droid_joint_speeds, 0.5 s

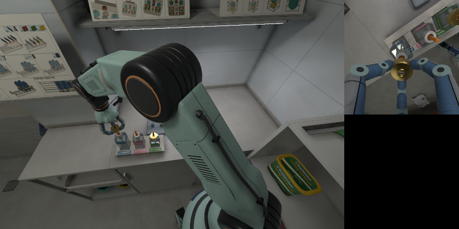R joints -33 33 82 -3 61 -157, 474 310 1045, -1 0 -100, -98 -20 1, 32, tips 0 -24 145, 22 12 145, -19 12 145. Torso joints 312. Base. Camera 41 181 1561, 61 -24 -76, -37 -93 0

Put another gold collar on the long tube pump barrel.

[0.01, 0.08, 0.05, 0.00, -0.13, 0.00, 0.88, 0.000, 0.000, 0.000, 0.000, 0.000, 0.000, -0.002, -0.002, 0.000, 0.000, 0.000, 0.000, 0.000]
